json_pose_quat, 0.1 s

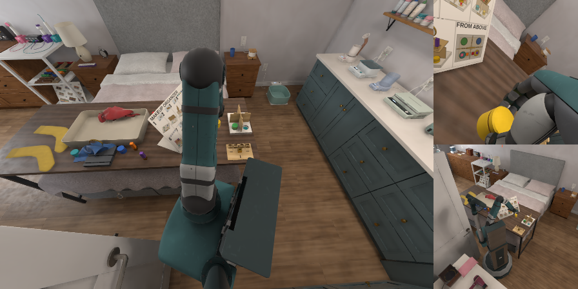R 185 -498 985, -5 -1 -100, 28 -96 0, 38, tips 15 18 124, 21 71 125, 4 71 126. Base. Head -70 55. Camera -35 105 1648, 20 -54 -82, -94 -34 0
{"arm": {"position": [0.185, -0.498, 0.985], "rotation": [0.002, 0.989, 0.144, -0.025], "gripper": 0.038, "thumb": [0.015, 0.018, 0.124], "index": [0.021, 0.071, 0.125], "middle": [0.004, 0.071, 0.126]}, "base": [0.000, 0.000, 0.000], "head": [-1.221, 0.958]}

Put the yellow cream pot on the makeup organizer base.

{"arm": {"position": [0.156, -0.552, 0.986], "rotation": [0.005, 0.994, 0.109, -0.024], "gripper": 0.023, "thumb": [0.015, 0.027, 0.123], "index": [0.021, 0.066, 0.125], "middle": [0.004, 0.066, 0.124]}, "head": [-1.220, 0.959]}
